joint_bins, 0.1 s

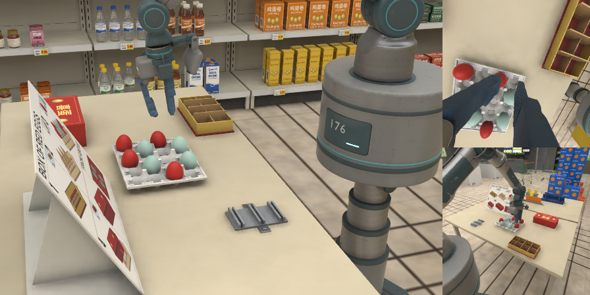R joints 32 47 92 -2 48 -98, 509 -308 107, -12 5 -99, -91 38 13, 30. Torso joints 256. Base. Camera 1330 829 673, -60 -67 -43, -76 65 2

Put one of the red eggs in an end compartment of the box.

127 135 117 129 138 129 129 128 128 128 128
